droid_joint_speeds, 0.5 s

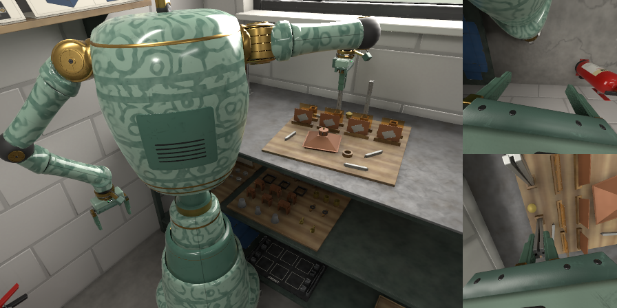R joints 80 93 -88 80 120 -93 -35, 326 -650 1012, -1 -1 -100, -77 64 0, 16. L joints -10 52 -54 97 33 -55 103, 131 324 646, 1 1 -100, -56 83 0, 110. Torso joints 402. Base. Camera -825 -50 1497, 84 -9 -54, -14 -99 -6

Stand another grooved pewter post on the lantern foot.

[0.07, 0.03, 0.16, 0.06, 0.09, -0.31, 0.17, 1.00, 0.00, 0.00, 0.00, 0.00, 0.00, 0.00, 0.00, 0.00, 0.000, 0.000, 0.000, 0.000]
